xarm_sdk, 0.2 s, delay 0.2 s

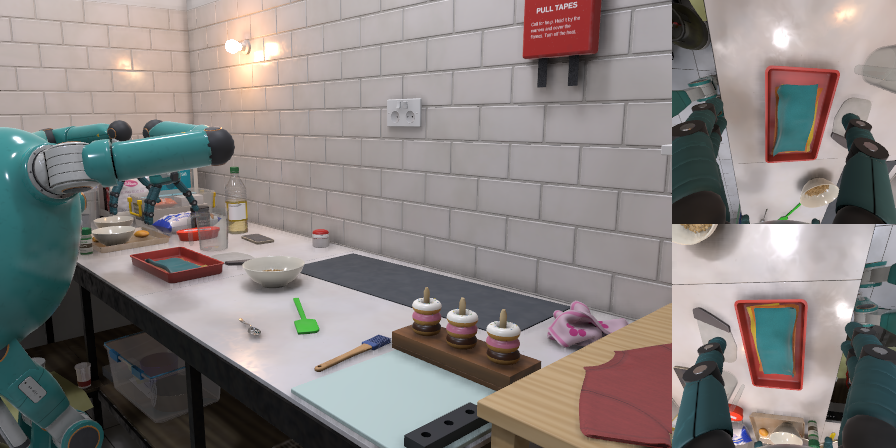R 412 -88 969, 13 -2 -99, -98 14 -13, 126, tips 0 -75 146, 12 74 146, -12 74 146. L 442 168 968, 13 -2 -99, 98 -14 13, 126, tips 0 75 145, 12 -74 146, -12 -74 146. Base. Camera -531 -1552 1246, 74 65 -19, 66 -75 -2
right.set_servo_cartesian([411.7, -88.0, 969.4, -172.4, 0.2, -98.2])
right.set_gripper_position(850)
right.move_thumb(0.0, -75.2, 145.8)
right.move_index(11.5, 74.3, 146.4)
right.move_middle(-11.5, 73.7, 146.4)
left.set_servo_cartesian([442.4, 167.6, 967.7, 172.4, 0.0, 81.8])
left.set_gripper_position(850)
left.move_thumb(0.0, 75.3, 145.3)
left.move_index(11.5, -74.0, 146.4)
left.move_middle(-11.5, -74.0, 146.3)
base.move(0.0, 0.0, 0.0)

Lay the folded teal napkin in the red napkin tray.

finish()
